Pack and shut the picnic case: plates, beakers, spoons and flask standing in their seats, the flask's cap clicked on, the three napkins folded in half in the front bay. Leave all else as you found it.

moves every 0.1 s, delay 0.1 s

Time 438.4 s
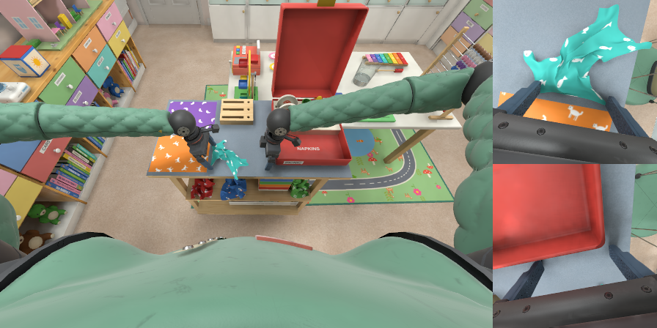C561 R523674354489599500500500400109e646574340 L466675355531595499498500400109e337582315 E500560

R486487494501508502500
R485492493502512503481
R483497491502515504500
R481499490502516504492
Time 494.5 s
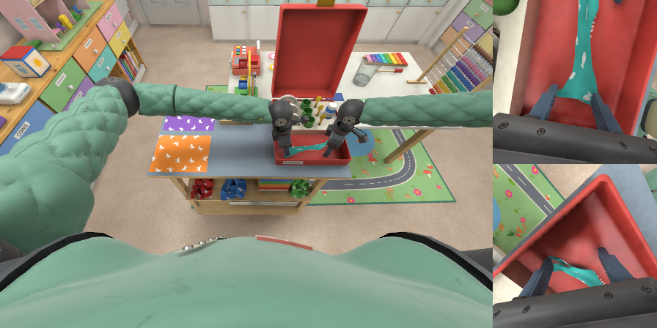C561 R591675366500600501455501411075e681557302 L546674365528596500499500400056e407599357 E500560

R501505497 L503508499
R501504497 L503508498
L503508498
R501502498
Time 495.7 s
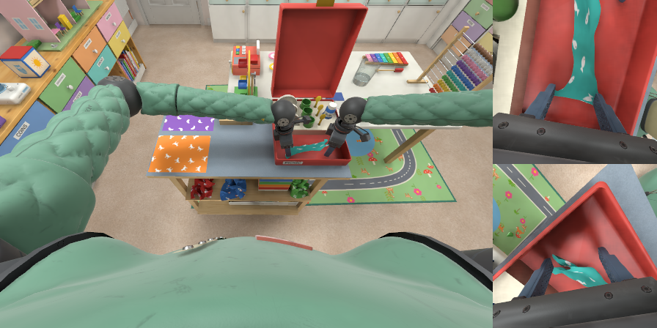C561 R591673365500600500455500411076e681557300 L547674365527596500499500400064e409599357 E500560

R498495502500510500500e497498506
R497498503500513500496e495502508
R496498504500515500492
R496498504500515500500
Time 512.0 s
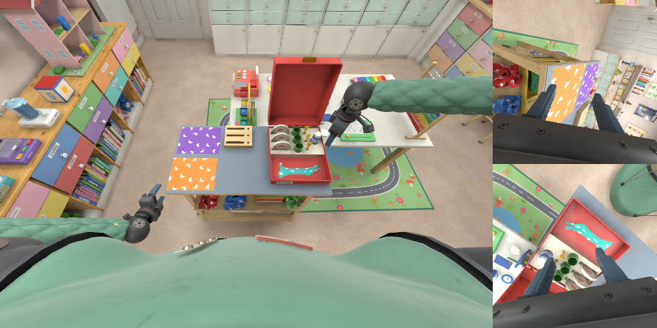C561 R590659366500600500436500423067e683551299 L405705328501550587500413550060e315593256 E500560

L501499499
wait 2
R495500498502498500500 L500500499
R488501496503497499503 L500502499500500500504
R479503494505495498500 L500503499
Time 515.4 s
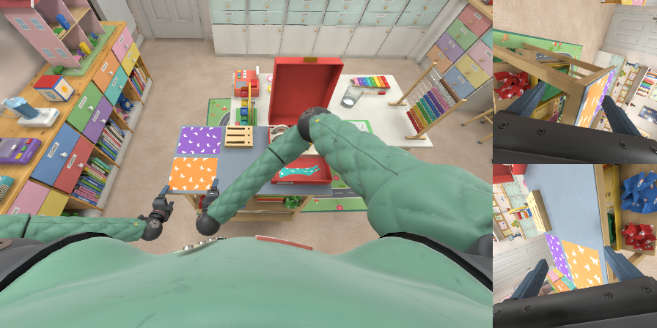C561 R468710330501555583499583445093e559623350 L407730333501550586500414550095e325610263 E500560

R485526496504499500503e503541469 L502502503
R494525503e511534473 L502502503
R498524507e513527477 L501502504
R500524510500500500500e513524479 L500503504
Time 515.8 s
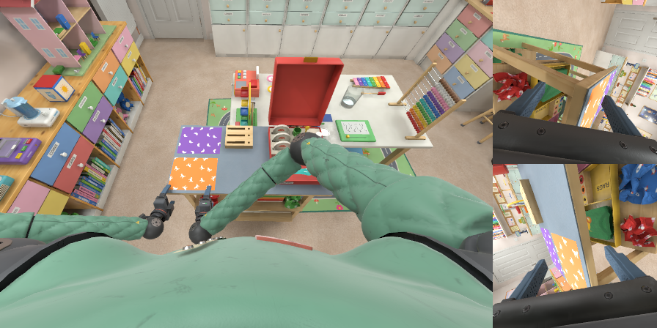C561 R460721328500550587500587450096e558640338 L407732334501550587500413550095e326611264 E500560

R501522511e513522480 L500502504
R501516511e513517483 L500501503
R501512511e508510490 L501501503
R502509510 L501501502
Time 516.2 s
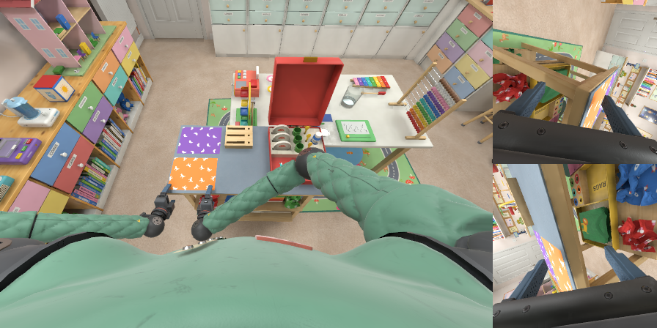C561 R459731333501550587500587450096e563649329 L407734336501550586500414550095e327612265 E500560

R501507509
R501503505
hold
hold
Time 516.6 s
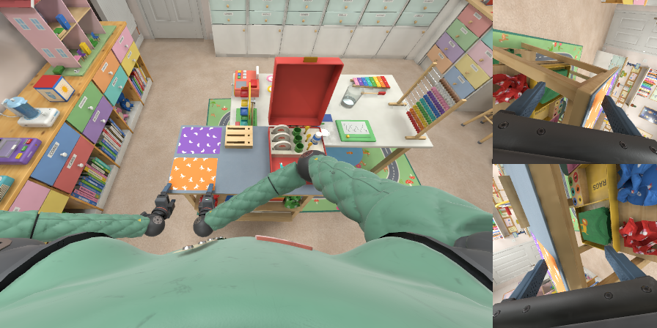C561 R459734337501550587500587450096e564650328 L407734337501550586500414550095e327613266 E500560

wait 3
R502499499
hold
hold
R501498499
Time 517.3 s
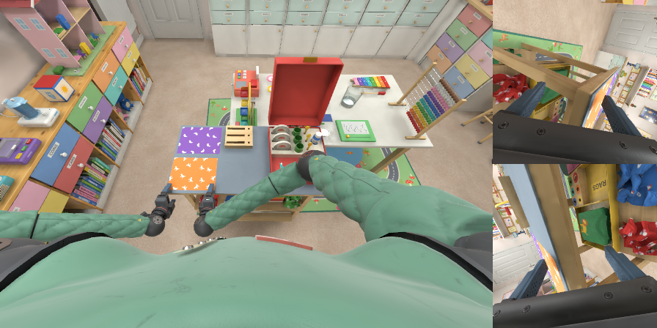C561 R460734337501550587500587450096e565650328 L407734337501550586500414550095e327613266 E500560

hold
L501499500
R501501500 L501501500
R501503500 L501502499
R501504499 L501503499
R500503499 L500503499
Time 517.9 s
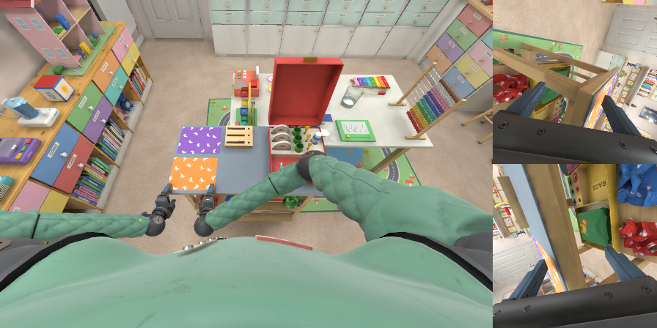C561 R460735337501550587500587450096e565650328 L407735337501550586500414550095e327613266 E500560

R501503499 L500503499
R501502499 L500502499
L501501499
hold
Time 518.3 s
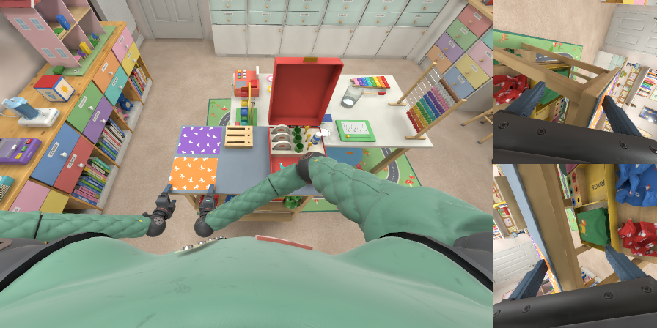C561 R460737337500550587500587450097e564651327 L407737337501550587500413550096e328614266 E500560

hold
R501500498 L501500498
R501500497 L501500496
R501500495 L501501494
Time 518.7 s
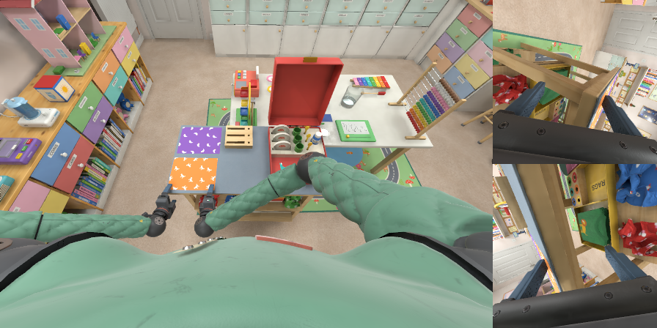C561 R460737337500549587500587451097e564651327 L407737337500549587500413549096e328615266 E500560

R501500493 L500500492
R501500492 L500500491
R501500491 L500500491e500499502
R501500491 L501500490
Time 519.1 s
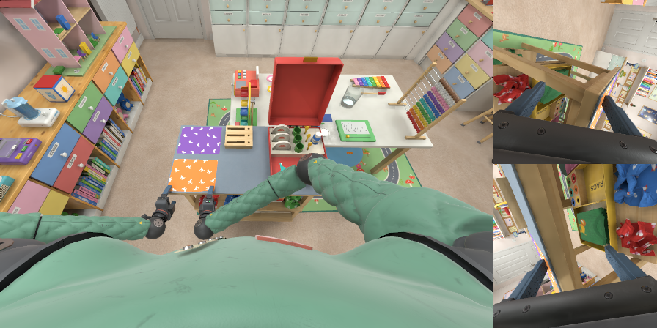C561 R460737335500549587500587451097e564652326 L407737335500549587500413549096e327615265 E500560

R501500492e496500499 L501500490
R501500492 L500501490
R501500491 L500501491
R502500491 L500500491
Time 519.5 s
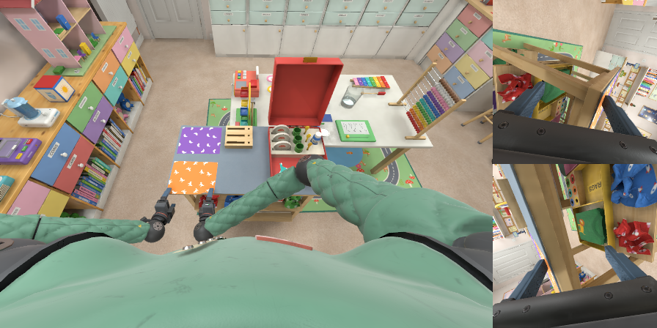C561 R460737331500549587500587451097e563652326 L407737332501549587500413549097e327614265 E500560

R502500492 L501500491
R501500493 L501500492
R501500495 L501500494
hold
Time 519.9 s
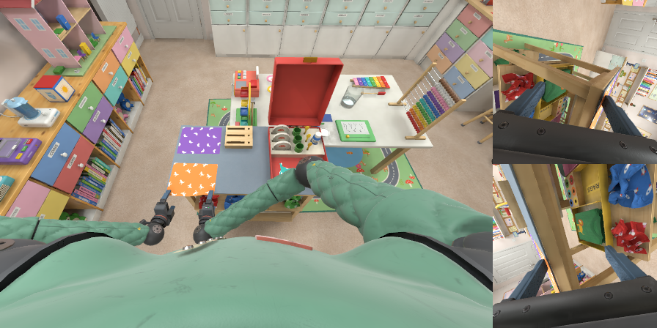C561 R460737329500549587500587451097e563653325 L407737329500549587500413549096e327614264 E500560

R502500498 L501501497
hold
hold
R501499499500500500493 L501499498499500500493
R501498500500500500483 L501497499499500500483
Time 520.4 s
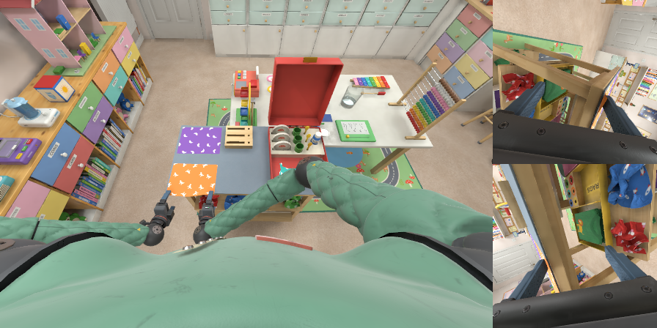C561 R460737328500549587500587451096e563654324 L407737329500549587500413549096e327614263 E500560

R501496501 L501496499
R502495501499500500477 L501499498498500500486
R502497500 L500497500
R502500500498500500486 L500500500497501501487
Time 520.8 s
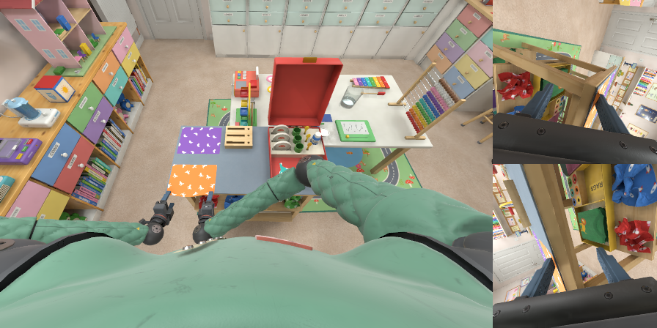C561 R459734330500548588500588452071e563653326 L407734330500548588500412548070e326613264 E500560

R501497502 L500497501
R502499501497500500486 L500499500497500500486
R502497502e500496505 L500497501498500500500
R501500501497500499487 L501499500498500500487
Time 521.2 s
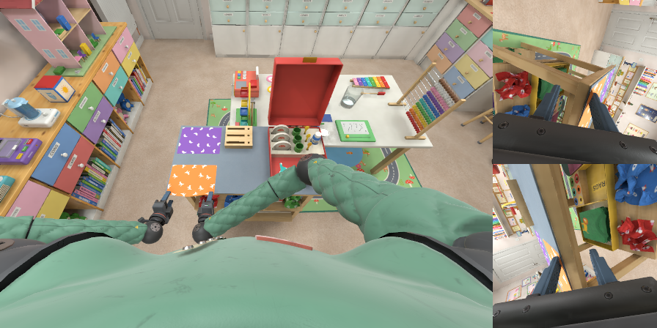C561 R459732331500548588499588452049e564652327 L406732331501548588500412548049e325612263 E500560

R501498502 L501497501
R501500500498499500489 L501500501497500500490
R501498501 L501498501
R502500500497500500492 L501499500497500500491
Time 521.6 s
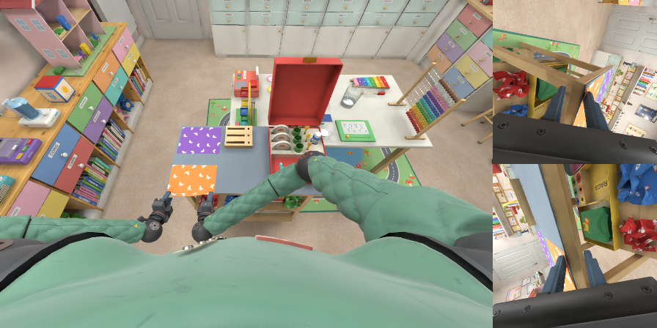C561 R459730332500547588500588453031e564650329 L407730332500548588500412548031e325611263 E500560

R502499501 L501498501
R501500500498500500493 L501500500498501501494
R501499500 L500499500
R501500500498500500495 L500500500498500500495
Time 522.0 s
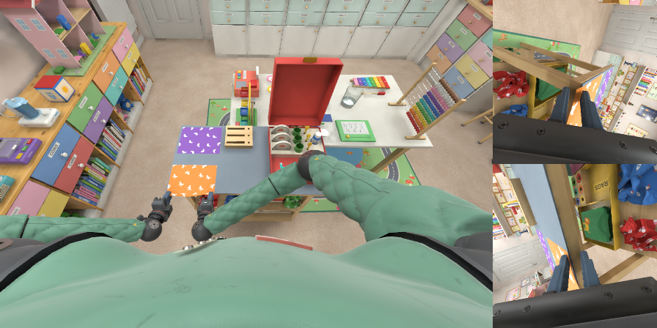C561 R460728332500548588500588452020e565650329 L407728333501549587501413549020e324609263 E500560

hold
R501500499 L501500499499500500500
hold
hold
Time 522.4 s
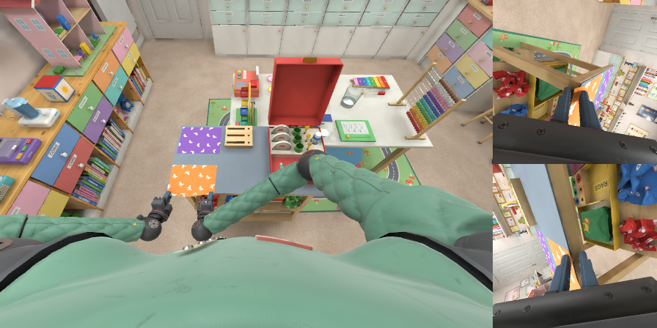C561 R460728332501549587500587451016e565650329 L407728333501549587500413549015e324609263 E500560

hold
R501499499500500500495 L501499499499500500495
R501498499500500500492 L501498499499500500492
R501496499 L500496499
R502499499499500500493 L500498498
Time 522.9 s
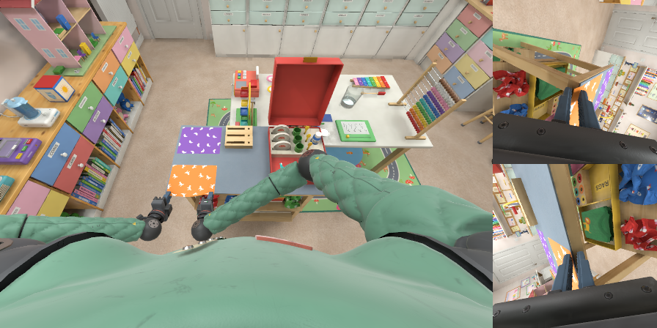C561 R460727332501549587500587451007e565649329 L407727333501549587500413549007e324608263 E500560

R501497500 L500497499500500500495
R501496500 L501496499
R501497500 L501497499
hold
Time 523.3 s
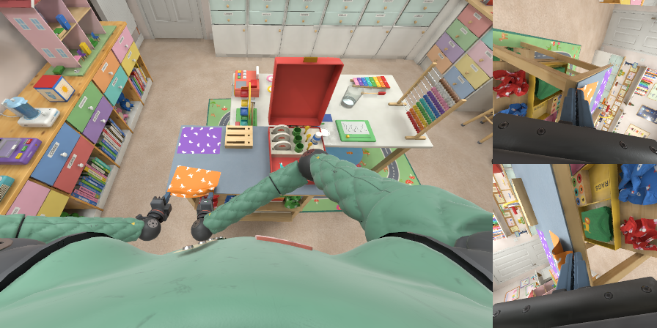C561 R460726332501549587500587451002e566649329 L407726332501550587500413550002e324608262 E500560

hold
hold
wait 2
R501496499 L501496499
R501493499 L501493499e499496504
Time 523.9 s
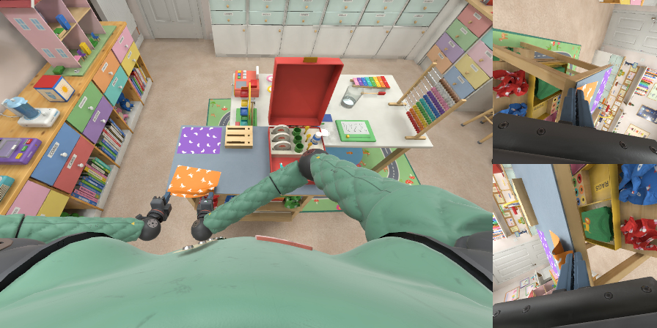C561 R460726332501549587500587451002e566649329 L407726332501550587500413550002e323608262 E500560

R501491499 L501491500
R501491499 L501490500
R501491500e498495505 L501491499
R501491500 L501491499
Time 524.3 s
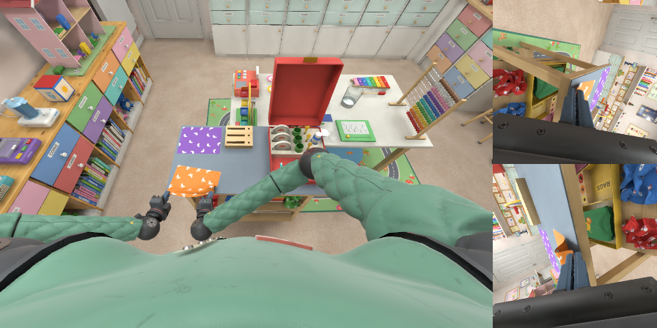C561 R460723332501549587500587451002e567648330 L407723332501550587500413550002e323605262 E500560

R500491500 L501491500
R500491500 L501491501499500500500
R501490501499500500500 L501490501
R501489502 L501488502499500501500
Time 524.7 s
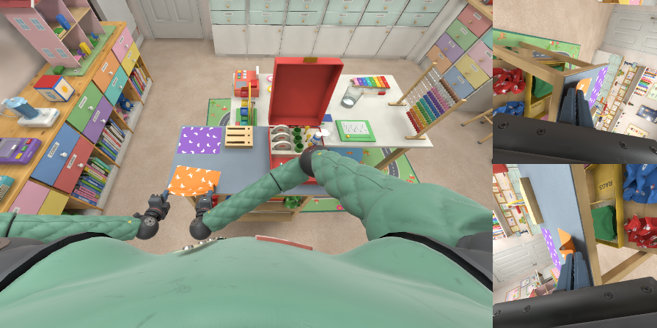C561 R460720332501550587500587450002e567646332 L407720333501550586500414550002e322603262 E500560

R501487503499500500500 L501487503499500501500
R501486503498500500500 L501486503498500500500
R501486503e502492508 L500486503
R501487503499500500500e501492507 L501486503499500500500
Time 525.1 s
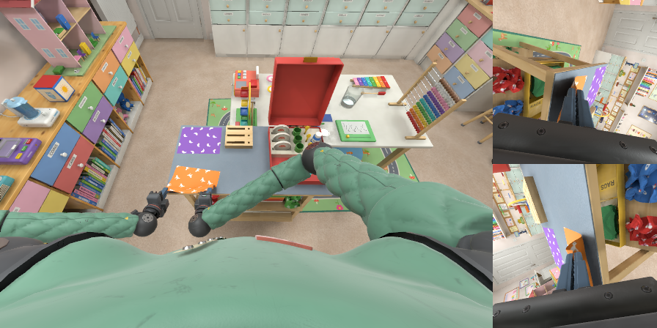C561 R460715334501552586500586448002e568645334 L407715334500552585501415552002e320600261 E500560

R501488502499500500500e501494505 L501488502499500500500
R501490502499500500500e501495504 L501490502499500500500
R501492501499500501500e500496504 L501492501499500500500
R500493501e500497503 L501493501499500500500
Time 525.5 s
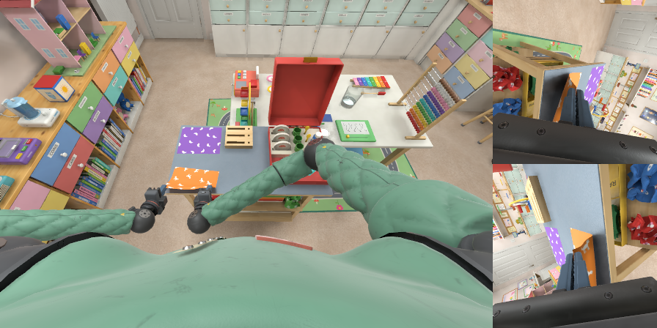C561 R460711335501553585500585447002e570642336 L407711335501554584500416554002e319597261 E500560

hold
R501498499
hold
hold
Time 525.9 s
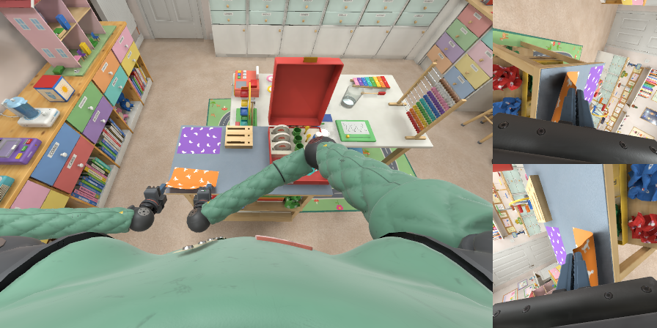C561 R460709336500554584499584446002e570641337 L407709336501554584500416554002e318595260 E500560

L501498499
R501498500499500500500 L501497500
R501495501 L501495501499500500500
R501492503499500500500 L501492503498500500500
R501489504498500500500 L501489505498500500500
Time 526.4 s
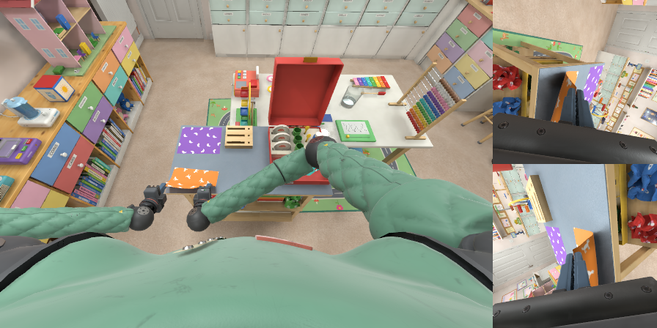C561 R460708336500555584499584445002e570641337 L407708336501555583500417555002e318595260 E500560

R501487506497500500500 L501487506497500500500
R501485507497500500500 L501485507497500500500
R501484508497500500500 L501483508497500500500
R501482509496500500500e503489509 L501482508496500501500
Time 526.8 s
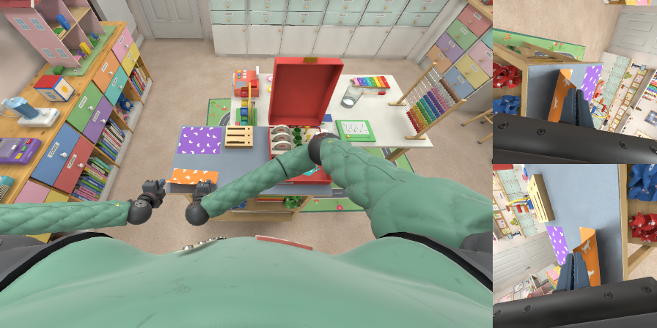C561 R460703339500558581500581442002e572638339 L407703340501558581500419558002e317591260 E500560

R501482508496500500500 L501482508496500501500
R500483508497500500500 L501483509497500500500
R500482509497500500500 L501482508497500500500
R501482509496500500500 L501482509496500500500
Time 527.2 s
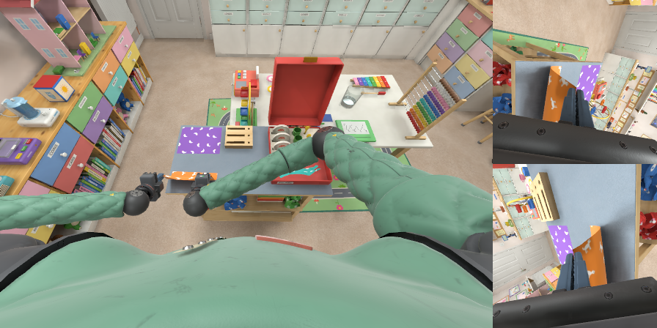C561 R460696343500562578500578438002e575634342 L407696343500563578501422563002e315587260 E500560

R502483508496500501500 L501482508496500500500
R502483508496500500500e503489508 L501482509496500500500
R501482509497500500500 L501482508497500500500
R501482509497500500500 L502482508497500500500e499490505
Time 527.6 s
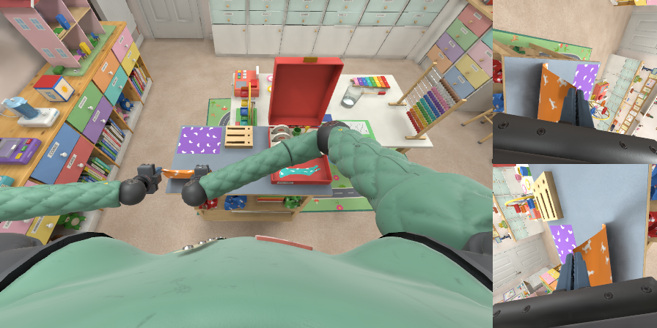C561 R460689347500567574500574433002e577630344 L407689348500567574500426567002e314582260 E500560

R502483508496500500500 L502483508496500500500
R503482508496500500500 L504482509496500500500
R506482508496500500500 L506483508496500500500
R509481508497500500500 L509482508496500500500
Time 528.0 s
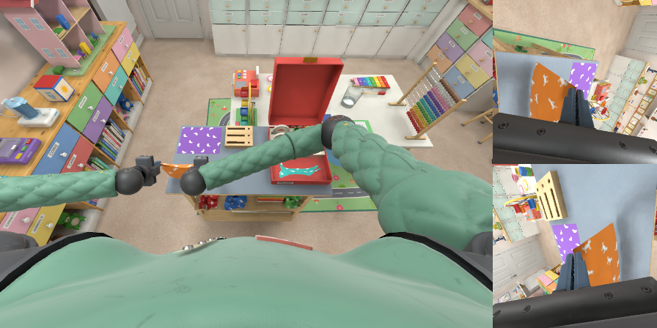C561 R461682351500571571500571429002e580626347 L408682351501571570500430571002e314578261 E500560

R511483507497500500500 L511482507497500500500
R513482507497500501500 L514481508497500501500
R516482507497500500500e516487506 L516482507497500501500
R517483507497500500500e515485506 L517483507497500500500
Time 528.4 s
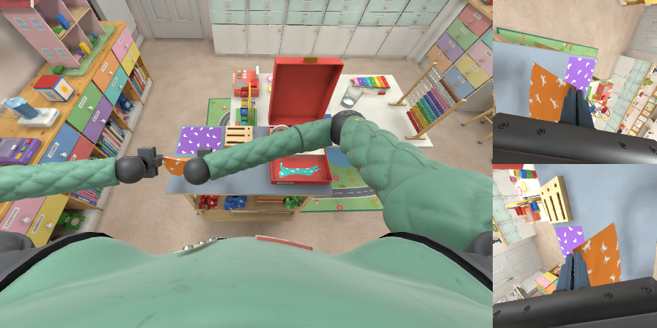C561 R466675354500574567500567426002e586622348 L413675355500575567501433575002e314577264 E500560

R516484507497500500500e515488504 L515484506497500500500
R514485506497500500500 L514485506497500500500
R513487504 L513487505
R511489503498500500500 L511488503498500500500
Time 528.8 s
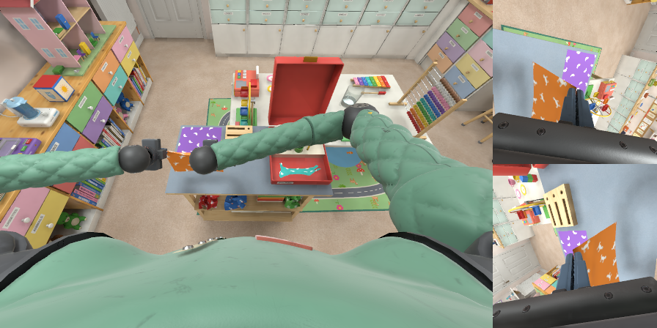C561 R471668357500577564500564423002e593617350 L418669358500577563500437577002e315578269 E500560

R508491502 L509490502
R507492502499501500500 L507493502499500500500
R505494501499501500500 L505495501
hold
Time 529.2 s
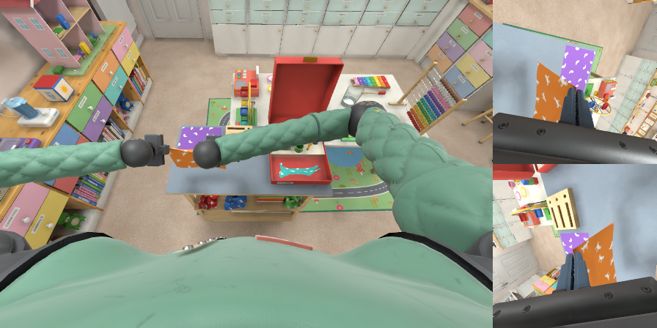C561 R474665359500578562499562422002e597615350 L421665359500578562500438578002e316579272 E500560

L502498499
R501499499
hold
hold
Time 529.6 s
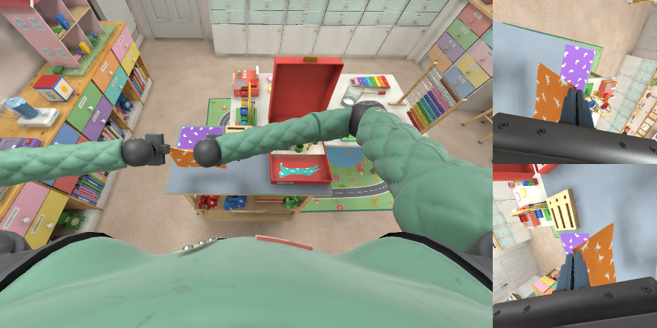C561 R475665359501578562499562422002e597614350 L422665359500578562500438578002e316579272 E500560

hold
R505499499 L505498499
R509499499 L509498499
R513499499 L513499499e506505514
R516499499 L516499499
R519498499 L519498499
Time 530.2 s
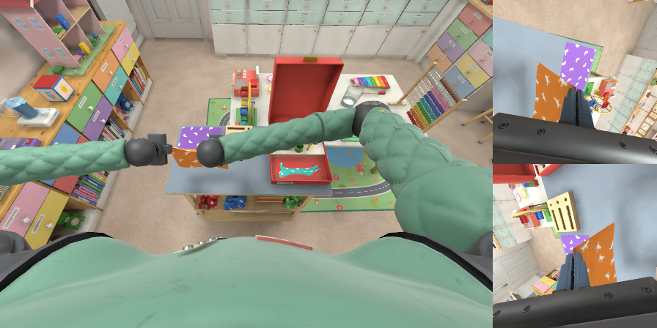C561 R478665359501578562499562422002e601614349 L425665360500578562500438578002e318580275 E500560

R522499499 L522499498
R525499499e523492496 L525499498
R528499498 L528499499
R531498499 L531498499
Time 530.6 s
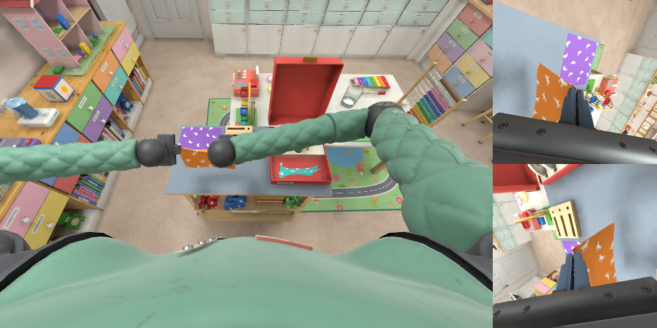C561 R486665359500578562499562422002e610612347 L433665359500579562500438579002e321585282 E500560

R534499499 L535498499
R536499499 L537498498e523518533
R538499499 L538499498
R539499499e538485485 L538499499
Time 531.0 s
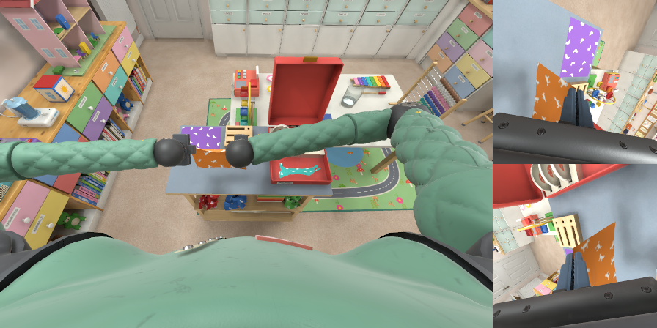C561 R500665359500578562499562422002e624609342 L447665359500579562500438579002e329594294 E500560

R539499499e538484484 L539499499
R538498499e537485482 L539498499
R538499498e537486479 L538499499
R540499499e538484477 L539499499
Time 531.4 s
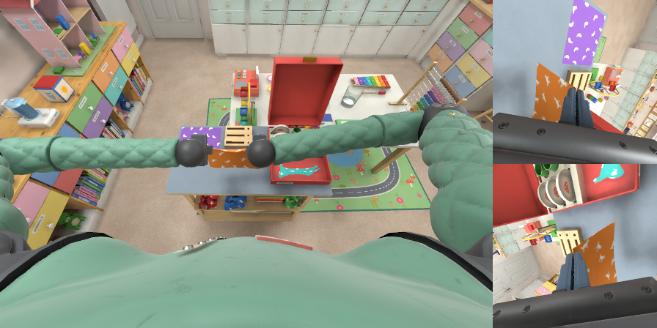C561 R516665359500579562499562422002e639603334 L463665359500579562500438579002e340603307 E500560

R539499499e537484476 L539499498
R539499499e536483475 L540498498
R539498499 L539498499
R538498499 L538499499
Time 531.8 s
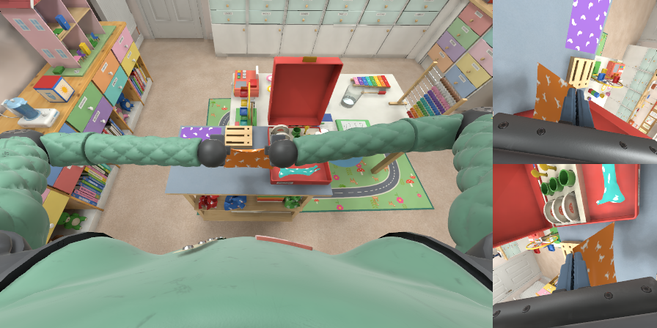C561 R532665359500579562499562421002e655596324 L479665359500579562500438579002e354611318 E500560

R537499499 L537499498
R538499499e530481470 L538499498e538513522
R538499499e529480470 L538499499e539511522
R537499499e527481469 L538499499e539511520
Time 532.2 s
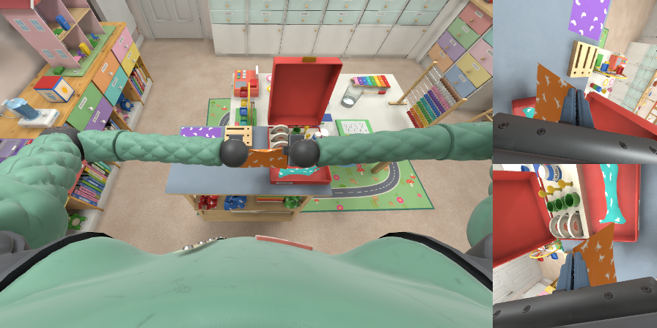C561 R548665359500578562499562422002e668590311 L495665359500579562501438579002e370618328 E500560

R536499498e525483469 L536499498
R536498499e524482468 L536498499
R537498499e523482466 L537498499
R537498499e521482466 L537498499
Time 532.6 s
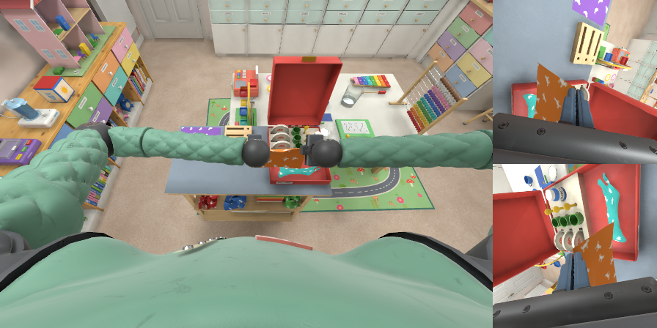C561 R564665359500579562499562421002e679581296 L511665359500579562501438579002e386623335 E500560

R536499499e519483467 L537499498
R536499499e516484468 L536499499
R533500499e514484472 L533500499
R529503499 L529503498
